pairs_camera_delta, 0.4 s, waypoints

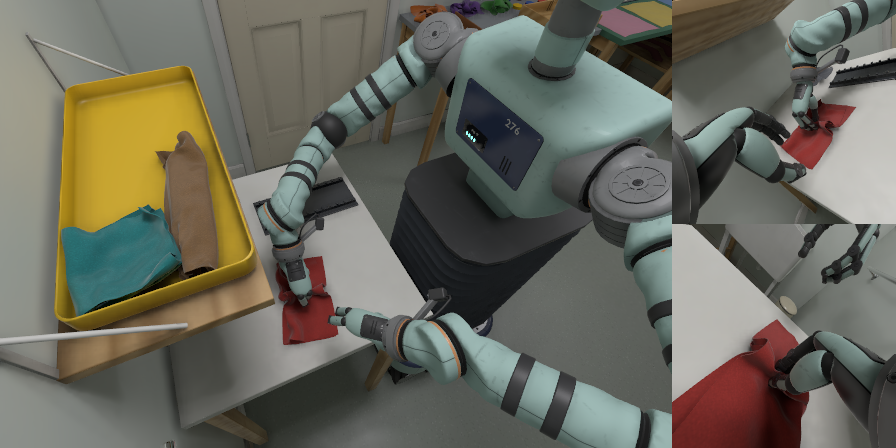R -70 160 744, -1 59 81, 27 78 -57, 0, tips 13 29 105, 18 41 105, 7 42 106. L 35 177 613, -13 29 95, 96 27 5, 40, tips 13 -13 105, 18 -66 105, 3 -66 106. Base. Camera 709, 3 -59 -80

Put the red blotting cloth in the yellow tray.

R: position x=+27 y=-122 z=-88 rotation rx=-8.1 ry=+12.3 rz=+15.7 thumb thumb_x=+2 thumb_y=+27 thumb_z=-11 index index_x=-3 index_y=-16 index_z=-8 middle middle_x=-2 middle_y=-9 middle_z=-5 | L: position x=-1 y=+0 z=+0 thumb thumb_x=+0 thumb_y=+0 thumb_z=+0 index index_x=+0 index_y=+0 index_z=+0 middle middle_x=+0 middle_y=+0 middle_z=+0 | base forward=+0 left=+0 turn_left=+0.0
